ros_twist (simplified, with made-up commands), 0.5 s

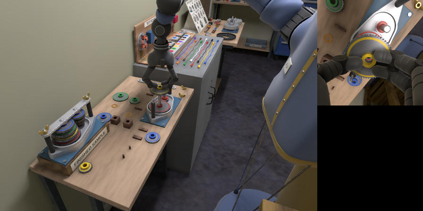R 619 -111 149, 1 -1 -100, -95 -32 -1, 16, tips 0 -24 159, 15 15 161, -15 14 161. Base. Camera 468 725 656, 15 -80 -58, -98 -19 0

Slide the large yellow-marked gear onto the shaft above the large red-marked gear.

twist: {linear: {x: -0.004, y: 0.003, z: -0.013}, angular: {x: 0.00, y: 0.00, z: 0.00}}
gripper: {position: 0.001}
thumb: {thumb_x: 0.000, thumb_y: 0.000, thumb_z: 0.000}
index: {index_x: 0.000, index_y: 0.000, index_z: 0.000}
middle: {middle_x: 0.000, middle_y: 0.000, middle_z: 0.000}
cmd_vel: {linear: {x: 0.000, y: 0.000}, angular: {z: 0.000}}
